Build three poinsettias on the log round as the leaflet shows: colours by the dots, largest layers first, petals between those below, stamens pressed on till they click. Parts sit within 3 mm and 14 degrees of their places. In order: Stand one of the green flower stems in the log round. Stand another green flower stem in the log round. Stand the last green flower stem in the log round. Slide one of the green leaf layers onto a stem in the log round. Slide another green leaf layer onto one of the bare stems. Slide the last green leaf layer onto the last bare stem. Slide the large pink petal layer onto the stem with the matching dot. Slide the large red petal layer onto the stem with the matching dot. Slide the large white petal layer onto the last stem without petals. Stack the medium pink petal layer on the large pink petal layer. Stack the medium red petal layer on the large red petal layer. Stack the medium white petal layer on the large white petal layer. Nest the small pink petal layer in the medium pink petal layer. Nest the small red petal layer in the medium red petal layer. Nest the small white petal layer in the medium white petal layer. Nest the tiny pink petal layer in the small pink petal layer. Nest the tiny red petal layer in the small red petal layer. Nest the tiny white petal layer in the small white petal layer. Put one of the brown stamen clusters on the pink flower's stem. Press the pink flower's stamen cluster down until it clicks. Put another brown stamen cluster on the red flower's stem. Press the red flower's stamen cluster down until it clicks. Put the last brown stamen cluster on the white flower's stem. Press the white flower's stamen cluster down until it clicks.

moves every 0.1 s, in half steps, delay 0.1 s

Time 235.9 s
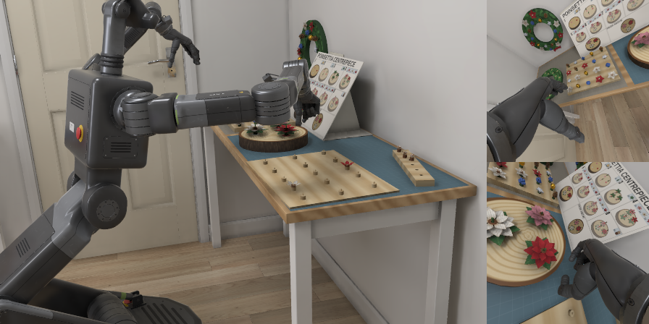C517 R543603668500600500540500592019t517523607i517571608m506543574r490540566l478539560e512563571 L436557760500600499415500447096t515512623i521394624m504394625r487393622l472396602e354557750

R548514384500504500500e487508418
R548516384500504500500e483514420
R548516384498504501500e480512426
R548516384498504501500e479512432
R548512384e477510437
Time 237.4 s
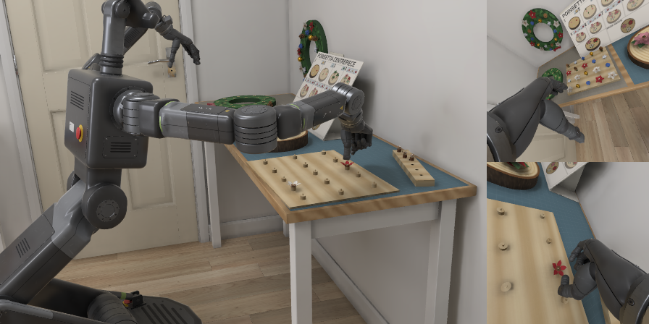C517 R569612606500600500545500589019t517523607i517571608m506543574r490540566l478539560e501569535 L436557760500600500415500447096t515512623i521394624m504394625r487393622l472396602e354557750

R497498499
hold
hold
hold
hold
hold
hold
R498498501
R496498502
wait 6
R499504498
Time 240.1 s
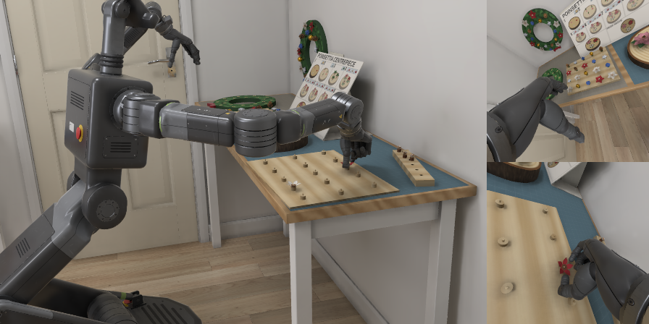C517 R569618607500600500546500589017t517525607i517569608m506543574r490540566l478539560e501571534 L436557760500600500415500447096t515512623i521394624m504394625r487393622l472396602e354557750

Rt500502499i500498499m500500498r500500498l501501498
Rt499496499i500499499m500501500r501500500l501500500
Rt500498499i501496499m500500499r500500499l501500499
Rm500500497r500500497l500500498
Rt500501499i500497499
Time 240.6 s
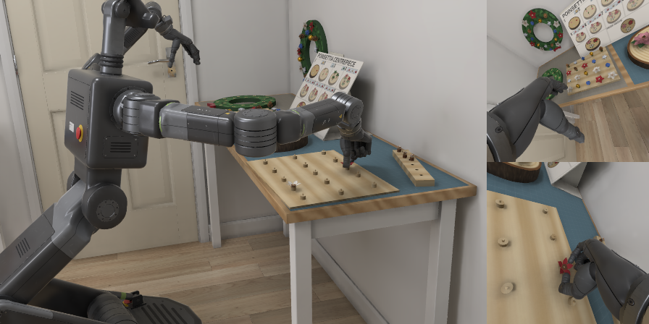C517 R569618607500600500546500589012t517527606i518564607m506544573r490540565l479539559e501571534 L436557760500600500415500447096t515512623i521394624m504394625r487393622l472396602e354557750

Rt501504500i500497501m500500502r500500502l500500501
R497492499i500499501
R499486498t500500501i500500501r500500503
R499480498t500502499i500497498m500500499r500500499l500500499
R499474498m500500497r500500497l500500497
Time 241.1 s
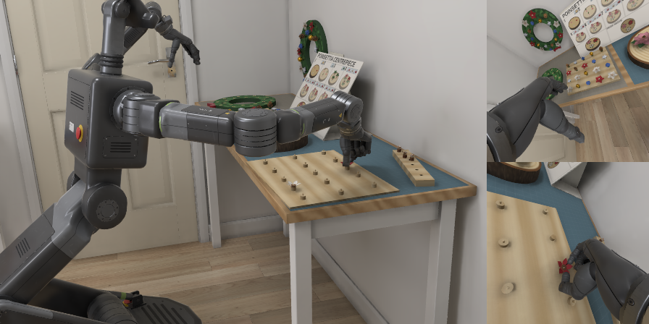C517 R569617607500600500546500589010t518529607i518563608m506543574r490540566l479539559e501571534 L436557760500600500415500447096t515512623i521394624m504394625r487393622l472396602e354557750

R497470499t500504499i501496498
R497470499t500503499m500500497r500500497l501501497
R500478500m500500497r500500497
R500490500m500500497l500501498
hold
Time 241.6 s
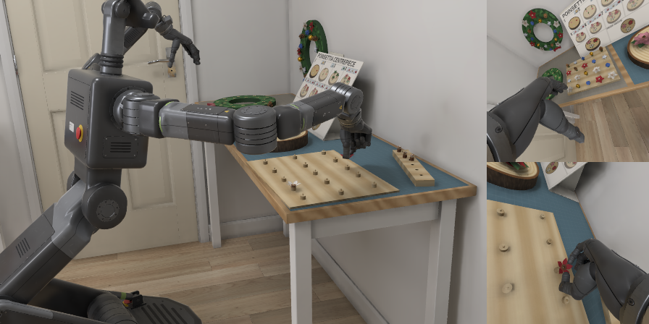C517 R569612607500600500546500589009t517529607i518563608m506543569r490540561l479540555e501569535 L436557760500600500415500447096t515512623i521394624m504394625r487393622l472396602e354557750

Rm500501498r500501498
hold
R494496506
R490494515e501492502
R479490537500498500500
R469486560
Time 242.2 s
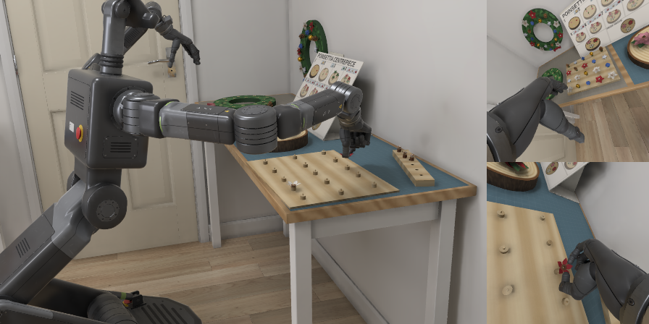C517 R568611608500600500546500589010t517529607i518563608m506544567r490541559l478540554e501568535 L436557760500600500415500447096t515512623i521394624m504394625r487393622l472396602e354557750

R457480583500498500500
R449478599500498500500
R444476606500496500500e523486549
R443476609500496500500e525484557
R443476609500496500500e524482564
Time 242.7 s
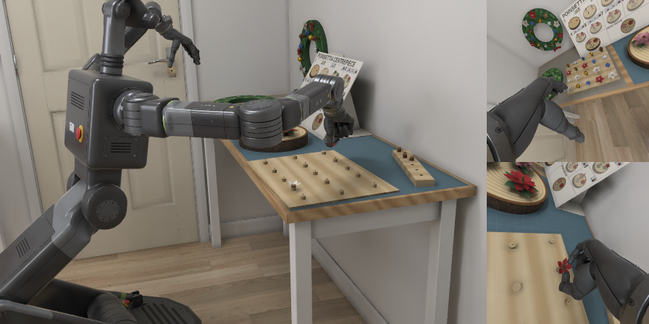C517 R557607630500600499544501590010t517529607i518563608m506544567r490541559l478540554e506566545 L436556760500600500415500447096t515512623i521394624m504394625r487393622l472396602e354557750

R442478607500496500500
R444476606500496500500
R444476606501496502500
R445476608501496502500e515482585
R445476608500496500500
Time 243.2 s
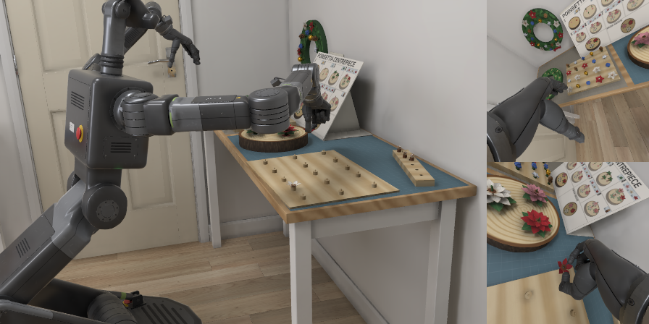C517 R546603654499600499541501591010t517529607i518563608m506544567r490541559l478540554e510563559 L436557760500600500415500447096t515512623i521394624m504394625r487393622l472396602e354557750

R447478602
R449478594500496500500
R461482574
R471486550
R485492527
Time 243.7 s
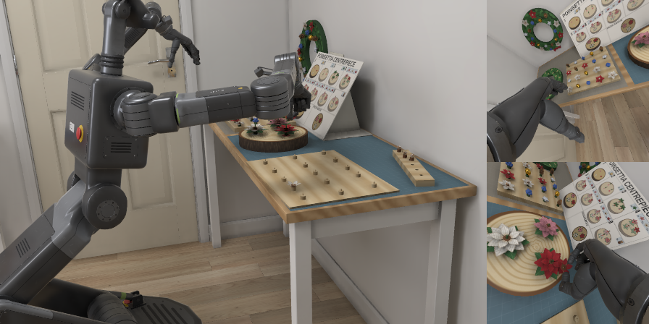C517 R533598679499600498539502592010t517529607i518563608m506544567r490541559l478540554e511559581 L436557761500600500415500447096t515512623i521394624m504394625r487393622l472396602e354557750

hold
hold
R501498497
hold
R499498498
hold
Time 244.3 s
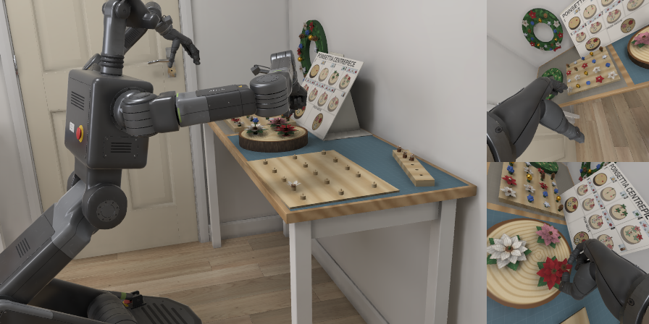C517 R532597682499600499539502592010t517529607i518563608m506544567r490541559l478540554e511559583 L436557761500600500415500447096t515512623i521394624m504394625r487393622l472396602e354557750

hold
hold
hold
hold
R500498496
hold
R500498496
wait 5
R498506496499500498500e499496498
R494514497499498498500
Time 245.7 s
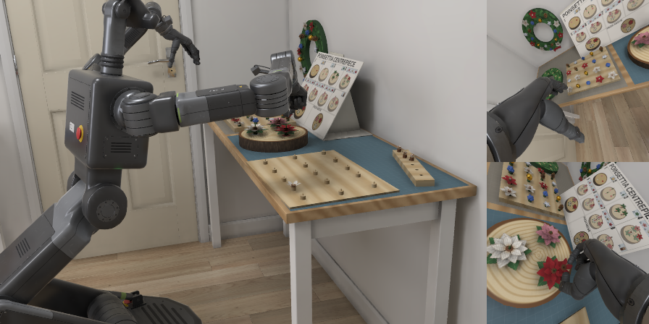C517 R532597681499600499539502592010t517529607i518563608m506544567r490541559l478540554e511559582 L436557761500600500415500447096t515512623i521394624m504394625r487393622l472396602e354557750

R494520497498498496500
R494520497
R495518496
R498516496
R499512498
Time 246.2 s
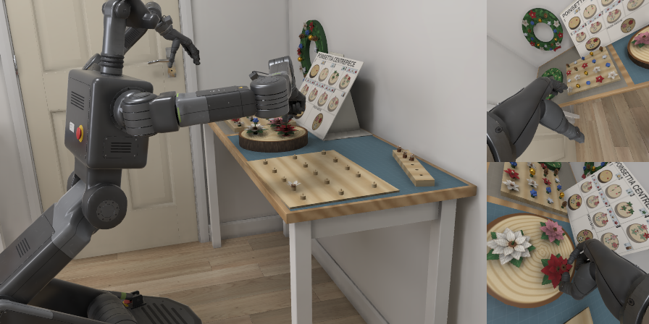C517 R531602681500600498538502593010t517529607i518563608m506544567r490541559l478540554e511560582 L436557761500600500415500447096t515512623i521394624m504394625r487393622l472396602e354557750

R499508498
hold
hold
hold
R499504498
R499508498
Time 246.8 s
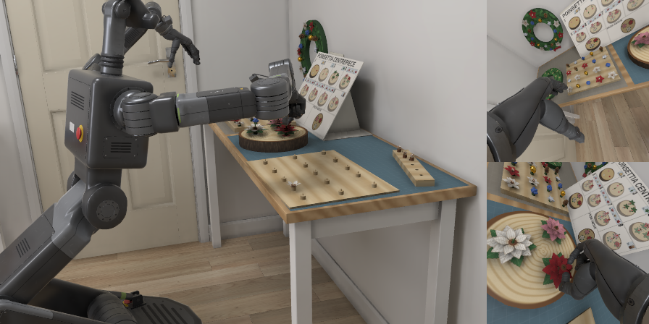C517 R531604681500600498538502593010t517529607i518563608m506544567r490541559l478540554e511561582 L436557760500600500415500447096t515512623i521394624m504394625r487393622l472396602e354557750

R499510498
R500508496t499502498i500497499
R500504496t500501500i500499500
Rt500499500i500501500
Rt500498500i500501500
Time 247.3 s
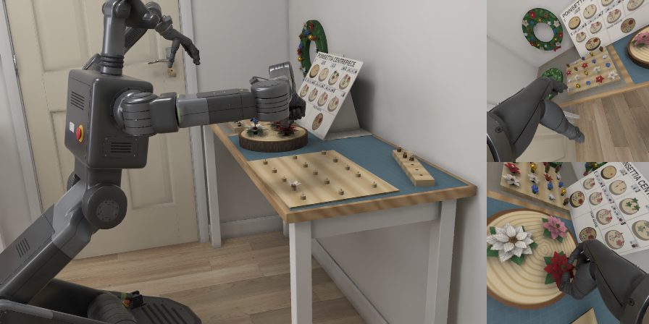C517 R531606681500600498538502593010t517529607i518563608m506544567r490541559l478540554e511562581 L436557761500600500415500447096t515512623i521394624m504394625r487393622l472396602e354557750

R499498498t500497501i500503500
Rt499495501i499506500m500500502r500500502l500500502
Rt499497500m500499505r500500503
Rt500498499r500500503
Rl500500502
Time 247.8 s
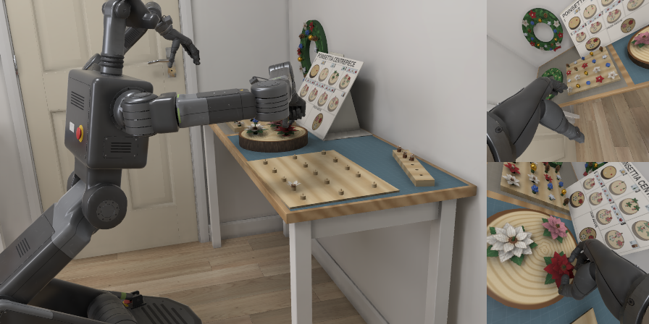C517 R531606681500600498538502593017t516524607i517569608m506544570r490541562l478540556e511562582 L436557761500600500415500447096t515512623i521394624m504394625r487393622l472396602e354557750

Rm500500502r500500502
Rm500500502l500500502
Rr500500502
Rr500500502
Rm500500501
R499494498t500501500r500499501l501499501
R499488498
